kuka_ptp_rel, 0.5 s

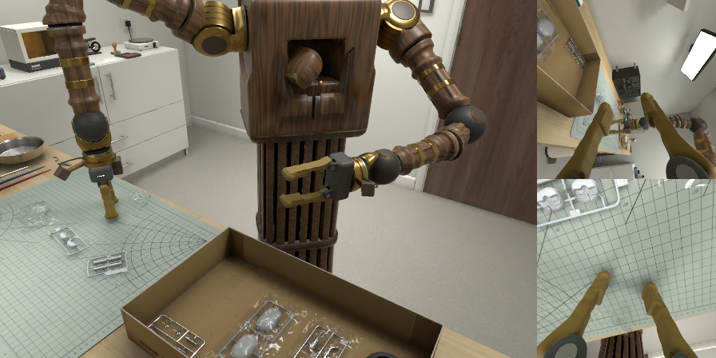R joints 145 53 -39 118 -79 -8 -84, 214 -520 23, 0 1 -100, -98 -18 0, 52. L joints 49 24 104 97 -32 -8 -1, 455 -128 176, 24 -97 0, 9 3 100, 45. Torso joints 489. Camera 1052 -271 538, -86 15 -49, 17 99 0

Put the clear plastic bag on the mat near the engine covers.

R: PTP_REL {A1 -1.16, A2 -1.10, A3 0.10, A4 0.31, A5 -0.82, A6 1.42, A7 1.67}
R: GRIP(79.6)
L: PTP_REL {A1 0.03, A2 -0.01, A3 -0.06, A4 0.05, A5 -0.01, A6 0.08, A7 0.01}
